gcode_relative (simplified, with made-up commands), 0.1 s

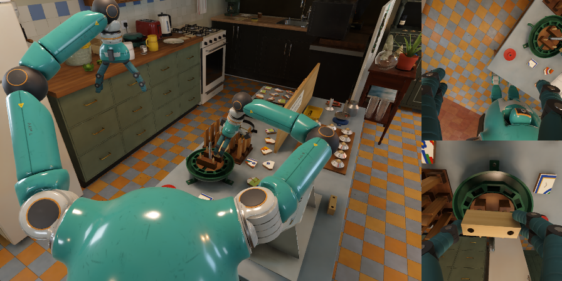R 532 -187 171, 16 24 -96, -89 45 -4, 72, tips 0 -48 145, 12 37 146, -12 44 147. L 486 168 454, 0 0 -100, 0 -100 0, 126, tips 0 75 145, 12 -74 147, -12 -74 147. Base. Camera -339 -112 803, 82 -2 -57, -2 -100 1

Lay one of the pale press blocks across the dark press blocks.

T1 G91 G1 X0.9 Y2.4 Z-1.4 A0.0 B-0.1 C0.4 S56.6
